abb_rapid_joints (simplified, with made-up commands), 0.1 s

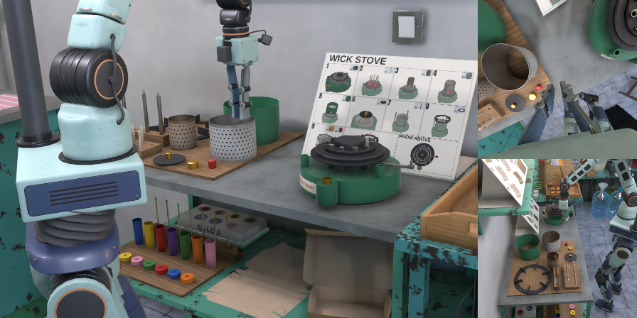R joints -38 24 -1 107 0 49 14, 402 277 1032, 1 0 -100, 39 -92 1, 17. Torso joints 426. Base. Camera -43 -1182 1408, 27 91 -31, 95 -30 -5
MoveAbsJ [-37.8,23.8,-1.1,107.3,0.1,48.7,13.8], v10, fine, tool0;
g_MoveTo 17.0;
Set_torso [426.1];
Set_base [0.0,0.0,0.0];

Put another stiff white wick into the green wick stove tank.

MoveAbsJ [-42.8,24.2,0.8,108.2,-0.4,47.4,18.3], v400, fine, tool0;
g_MoveTo 16.5;
Set_base [0.0,0.1,0.0];
